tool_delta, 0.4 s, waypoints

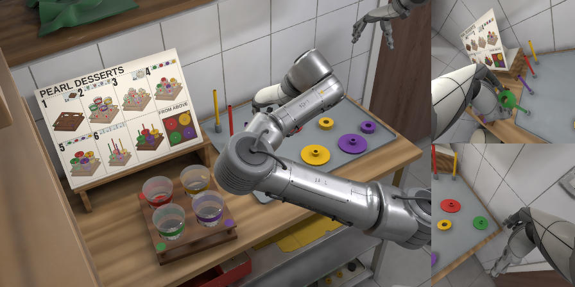R 456 866 1379, 0 100 0, -80 0 60, 104, tips 9 -10 133, 25 112 135, 6 113 135, -11 113 131. L 80 862 1000, 0 100 0, 96 0 -30, 26, tips 13 -19 134, 16 -76 135, 7 -47 73, -10 -45 66. Base. Camera 1112, -5 68 73, 100 8 0

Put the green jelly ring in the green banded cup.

R501500499500500500500r500500500 L390405516501500487485t499495499i500503499r500500500 B500500500
